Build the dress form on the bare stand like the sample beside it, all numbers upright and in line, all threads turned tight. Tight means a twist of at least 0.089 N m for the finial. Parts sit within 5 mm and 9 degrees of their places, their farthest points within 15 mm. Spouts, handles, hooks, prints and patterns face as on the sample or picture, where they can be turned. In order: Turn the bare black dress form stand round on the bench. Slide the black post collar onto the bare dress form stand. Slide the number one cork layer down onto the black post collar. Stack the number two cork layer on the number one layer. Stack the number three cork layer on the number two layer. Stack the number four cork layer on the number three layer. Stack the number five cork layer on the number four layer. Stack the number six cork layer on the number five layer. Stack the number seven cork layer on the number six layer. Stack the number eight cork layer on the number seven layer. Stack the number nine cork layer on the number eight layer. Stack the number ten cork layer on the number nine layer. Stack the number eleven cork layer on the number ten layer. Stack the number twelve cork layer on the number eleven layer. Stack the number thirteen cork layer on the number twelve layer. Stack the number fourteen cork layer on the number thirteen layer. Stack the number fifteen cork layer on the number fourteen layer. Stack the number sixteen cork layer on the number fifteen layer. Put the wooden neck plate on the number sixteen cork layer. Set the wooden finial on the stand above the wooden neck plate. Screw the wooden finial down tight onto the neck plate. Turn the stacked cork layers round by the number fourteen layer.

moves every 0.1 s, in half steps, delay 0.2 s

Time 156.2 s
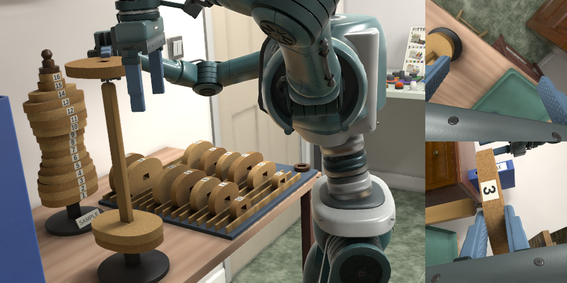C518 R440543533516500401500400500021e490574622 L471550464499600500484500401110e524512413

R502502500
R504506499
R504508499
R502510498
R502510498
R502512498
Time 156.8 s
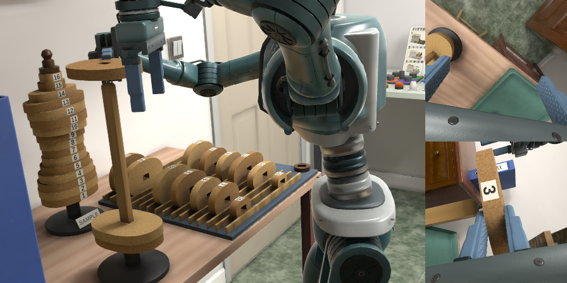C518 R440544533516500401500400500021e490575623 L471550464499600500484500401110e524512413

R500512500
R500512500
R500510500
R502510500500498502500
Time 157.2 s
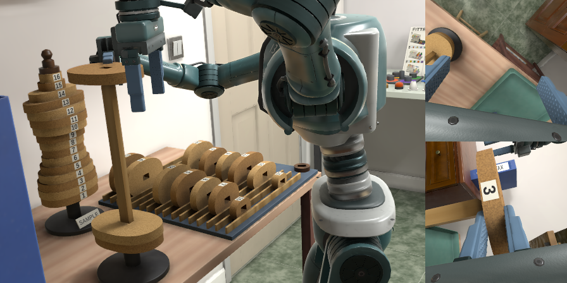C518 R440547533516500401500400500021e491577623 L471550464499600500484500401110e524512413

R500510500
R500510500
R500510500
R500512500
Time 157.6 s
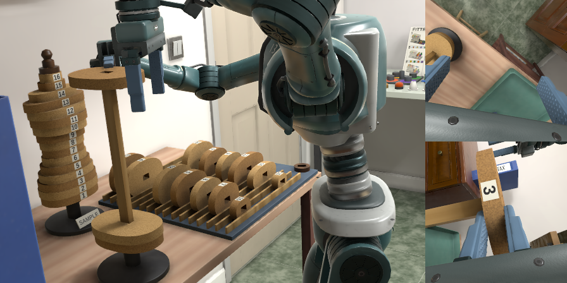C518 R441549533517500402501400500021e491578622 L471550464499600500484500401110e524512413

R500508500
R500504500
hold
hold
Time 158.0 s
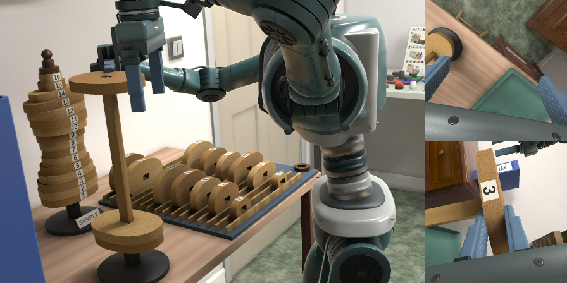C518 R441551533517500402501400500021e492579622 L471550464499600500484500401110e524512413

R500512500
R500528500
R502556500
R502578500e518536503
R502592500498500498500e518540499
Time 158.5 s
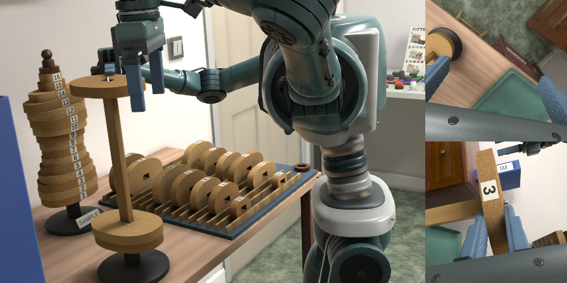C518 R440554533517500401501400500021e493582622 L471550464499600500484500401110e524512413

R502596500e519542495
R500600498
R502602498
R502600498
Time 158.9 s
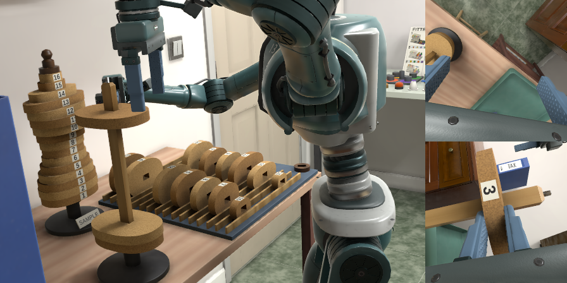C518 R440576533517499401500400501021e497591622 L471550464499600500484500401110e524513413

R504600499
R504598499e511528481
R504598499
R504594499
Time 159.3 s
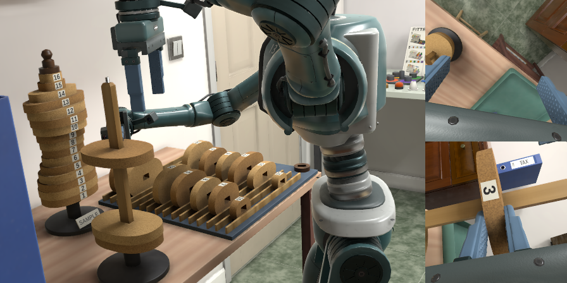C518 R440594533516499401500400501021e501599618 L471550464499600500484500401110e524512413

R504588499
R504572499
R504556499502496498500
R504536499
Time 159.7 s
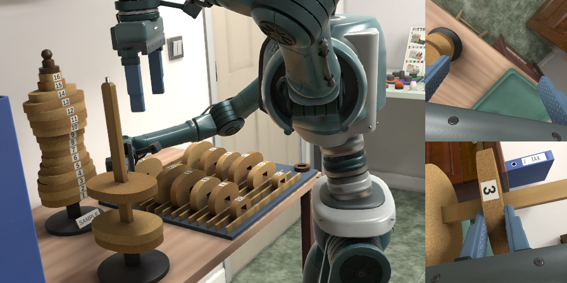C518 R440613533516499401500400501021e502603612 L471550464499600500484500401110e524513413

R506520499
R506510499
hold
hold
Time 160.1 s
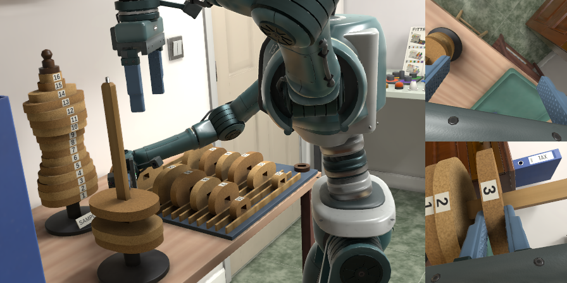C518 R440620533516500401500400500021e501604609 L471550464499600500484500401110e524512413

hold
R500500500500500500500
hold
hold
hold
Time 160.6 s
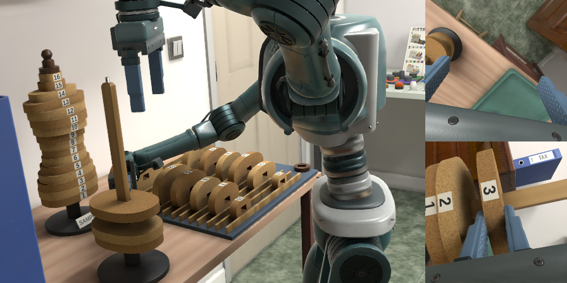C518 R440621533516500401500400500021e502604609 L471550464499600500484500401110e524513413

R500496500500500500512
hold
hold
hold
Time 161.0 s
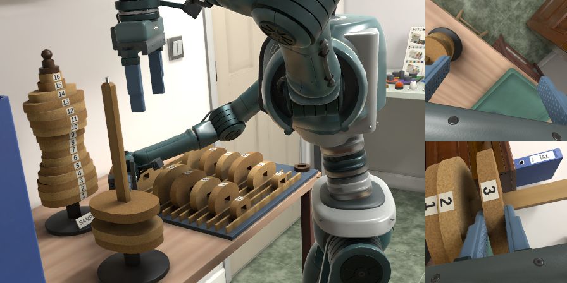C518 R440620533516500401500400500033e502604610 L471550464499600500484500401110e524513413

R500500500
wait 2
R501500504500498500500
R502500511
R501498522
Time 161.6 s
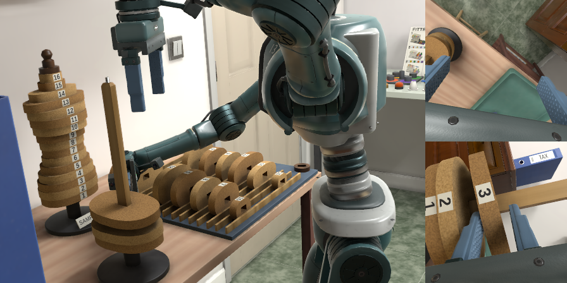C518 R440621533517500401500400500033e501604609 L471550464499600500484500401110e524513413

R496496536
R494492550500498500500
R493486560502498500500
R498482566508496503500
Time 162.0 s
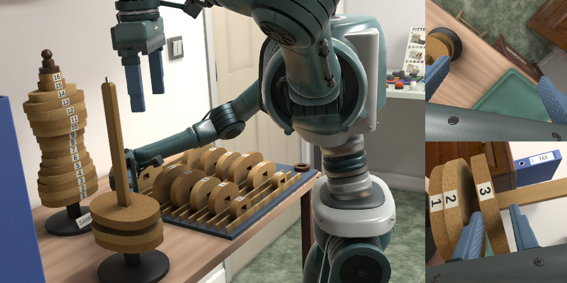C518 R440620539517500401500400500033e501603612 L471550464499600500484500401110e524513413

R503484571515492506500
R510486579521488507500
R515490585527486510500e499460555
R521500595530484513500e503458555
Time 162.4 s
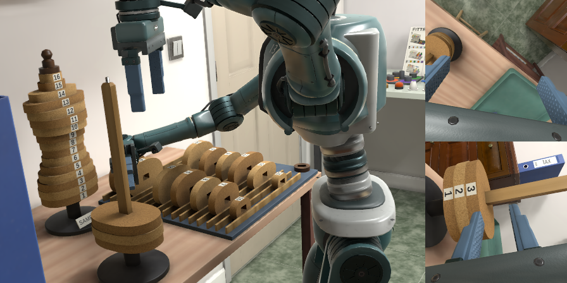C518 R440617554522510403504401490033e501598620 L471550464499600500484500401110e524513413

R525506599532484513500e506458554
R524510601532484513500
R525510599532484513500
R522510591534482514500
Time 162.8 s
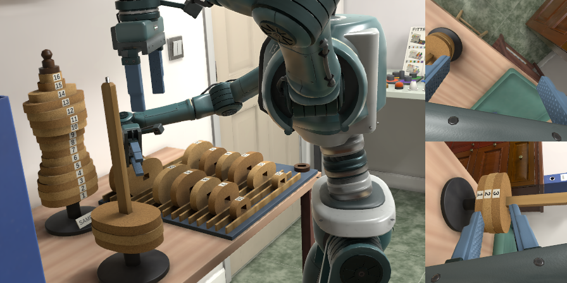C518 R444618577530537412517407467033e502590631 L471550464499600500484500401110e524513413

R518510580534482514500
R512508567532482513500
R508508554532482513500
R504508541532480513500
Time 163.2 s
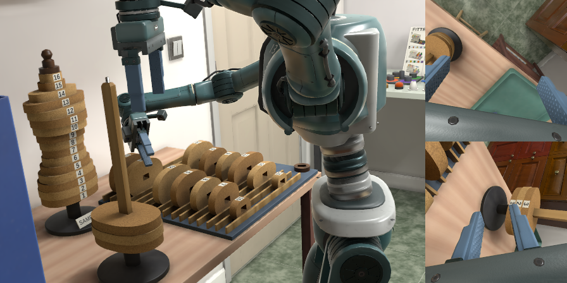C518 R447620593535560428532420449033e504583638 L471550464499600500484500401110e524513413

R501508533534480514500
R498506528534482514500
R498506528532482513500e495470507
R497506530532482513500
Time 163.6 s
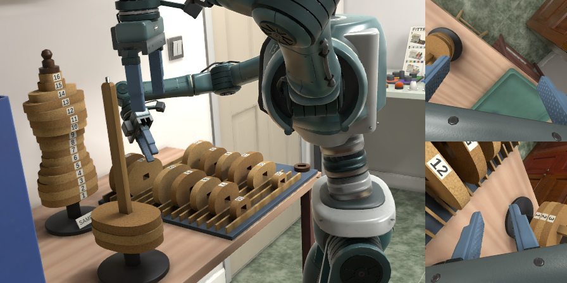C518 R447621599536576447545435438033e502578639 L471550464499600500484500401110e524513413

R497504530532482513500
R497504530532482513500
R495504530532480513500
R489502533533480511500
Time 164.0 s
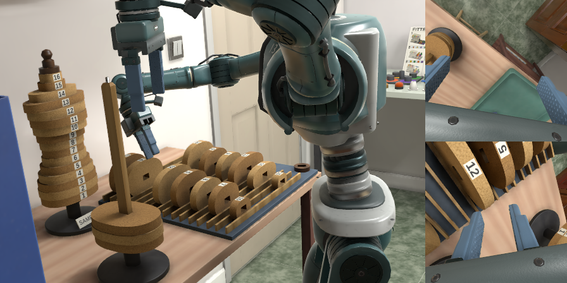C518 R447622606532591474560459432033e502573641 L471550464499600500484500401110e524512413

R480498535533482509500
R465494539533482507500
R452494545533480507500
R448502546532480505500
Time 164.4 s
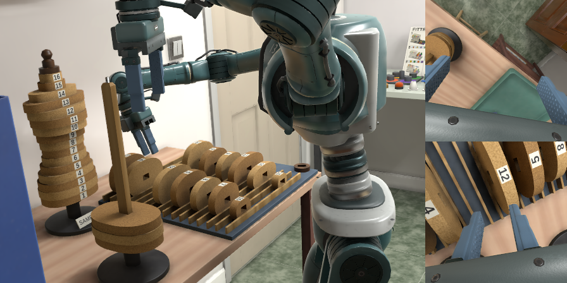C518 R443622613528596497571477433033e499569638 L471550464499600500484500401110e524512413

R450510545532482503500
R464518537528486504500
R476522526521488505500
R491524519514492504500
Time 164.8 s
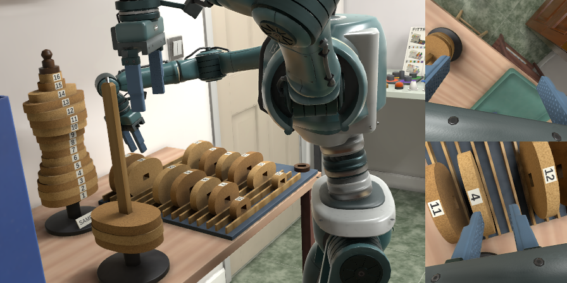C518 R432624622523595523580495440033e492566630 L471550464499600500484500401110e524512413

R498520510508496503500
R501510504504498503500
hold
hold
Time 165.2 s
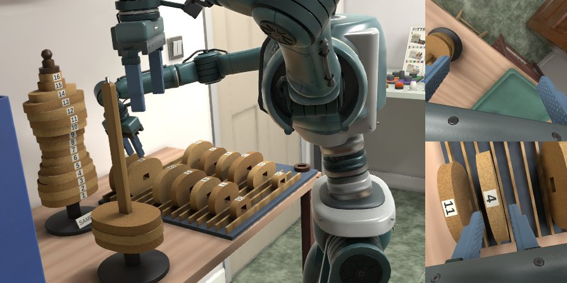C518 R431627624520594529582500442033e492568629 L471550464499600500484500401110e524512413

R500506500
R500514502
R499524504498498500500
R501532506
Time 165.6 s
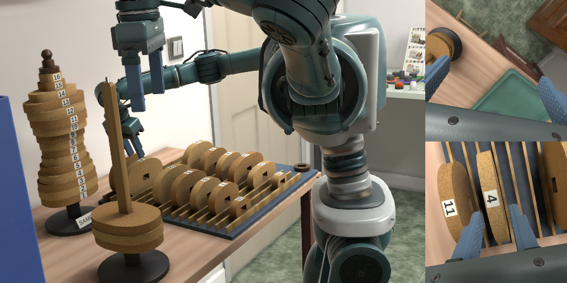C518 R431629624520594529582500442033e492568629 L471550464499600500484500401110e524512413

R503538507
R505538507
R503528507
R503518507
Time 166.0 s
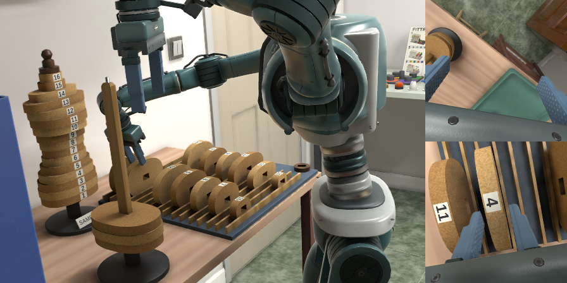C518 R432636625520594528582500443033e493572629 L471550464499600500484500401110e524512413

hold
hold
hold
R500500500500500500467
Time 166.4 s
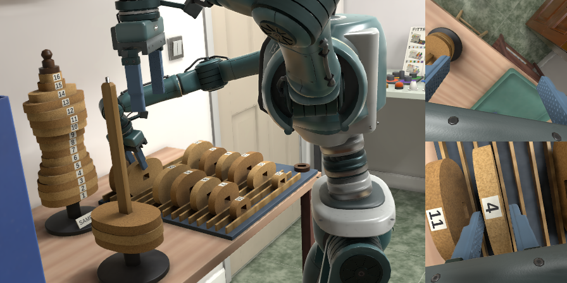C518 R432638626520594528582500443033e493573629 L471550464499600500484500401110e524512413

hold
hold
hold
hold
hold
